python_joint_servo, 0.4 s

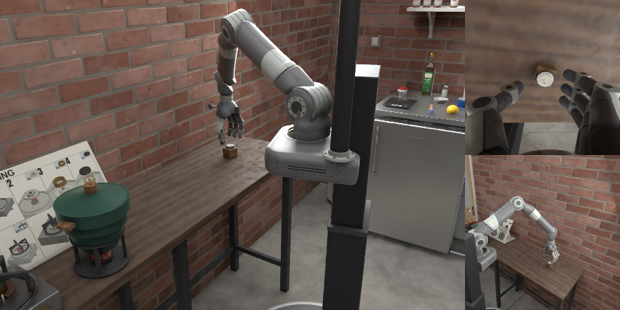R joints 24 51 -28 89 12 54 29, 498 -432 111, -2 -4 -100, -26 -97 4, 73, tips 0 -49 176, 30 47 178, 0 47 178, -30 48 178. Torso joints 905. Camera -157 1295 762, 32 -87 -37, -94 -34 -2
arm.servo_j([0.424, 0.886, -0.484, 1.555, 0.216, 0.935, 0.509])
arm.gripper.move(0.073)
arm.move_thumb(0.000, -0.049, 0.176)
arm.move_index(0.030, 0.047, 0.178)
arm.move_middle(0.000, 0.047, 0.178)
arm.move_ring(-0.030, 0.048, 0.178)
torso.move(0.905)

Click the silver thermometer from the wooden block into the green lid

arm.servo_j([0.446, 0.915, -0.472, 1.540, 0.236, 0.908, 0.499])
arm.move_thumb(0.000, -0.050, 0.176)
